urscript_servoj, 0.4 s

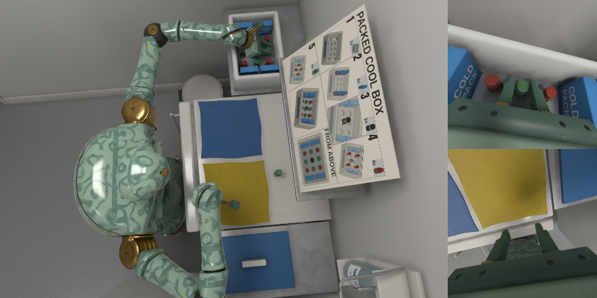R joints 141 31 -86 122 -92 113 -124, 377 -89 152, 0 0 -100, 0 -100 0, 50. L joints 118 83 -96 94 -115 52 4, 645 531 74, 77 2 -64, 3 -100 1, 28. Torso joints 153. Base. Camera 423 -138 1277, 1 21 -98, 100 -5 0
servoj([2.4603, 0.5404, -1.4975, 2.1373, -1.6031, 1.9654, -2.1580]) # right
rq_move(139) # right
servoj([2.0622, 1.4571, -1.6688, 1.6348, -2.0151, 0.9143, 0.0616]) # left
rq_move(191) # left
set_torso([0.153])
set_base([0.000, 0.000, 0.0000])

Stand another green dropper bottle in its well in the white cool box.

servoj([2.1748, 1.4289, -1.5736, 1.6141, -2.0433, 1.1972, -0.0691]) # left
rq_move(192) # left
set_base([0.000, 0.000, -0.0002])
